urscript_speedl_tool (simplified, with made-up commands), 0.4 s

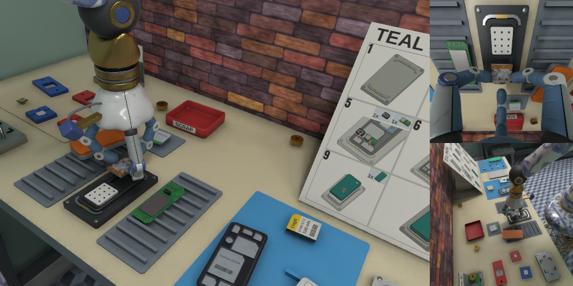R -114 368 464, 3 100 4, -44 -3 90, 33, tips 0 -26 133, 22 14 133, -18 11 132. Base. Camera 407, 4 57 82, 100 -7 0

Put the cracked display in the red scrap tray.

speedl(in_tool([-0.059, 0.050, -0.025, -0.11, -0.03, -0.23]), a=5)
rq_move(223)
set_thumb([0.000, 0.000, 0.000])
set_index([0.000, 0.000, 0.000])
set_middle([0.000, 0.000, 0.000])
set_base([0.000, 0.000, 0.000])
